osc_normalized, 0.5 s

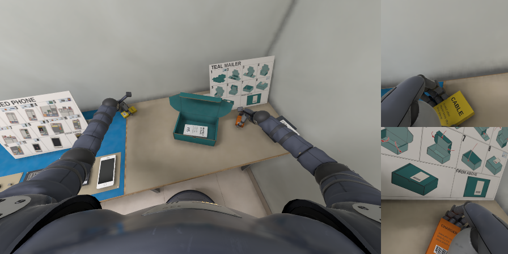R 607 -305 839, 9 22 -97, 94 -34 1, 71, tips 16 3 124, 21 90 126, 4 89 125, -12 89 121, -27 86 110. L 671 429 840, 15 -19 -97, -77 -63 0, 46, tips 16 -13 124, 21 -75 125, 4 -74 125, -13 -72 122, -28 -71 109. Base. Head 1 57. Camera 119 1 1508, 54 1 -84, 2 -100 0

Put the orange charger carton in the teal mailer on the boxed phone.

[-0.006, 0.006, 0.151, 0.000, 0.000, 0.000, -0.17, 0.000, 0.000, 0.000, 0.000, 0.000, 0.000, 0.000, 0.000, 0.000, 0.000, -0.008, 0.000, 0.000, 0.000, 0.000, -0.020, -0.016, 0.127, 0.000, 0.000, 0.000, 0.35, 0.000, 0.000, 0.000, 0.000, 0.000, 0.000, 0.000, 0.000, 0.000, 0.000, 0.000, 0.000, 0.000, 0.000, 0.000, 0.000, 0.000, 0.000, 0.000, 0.000]
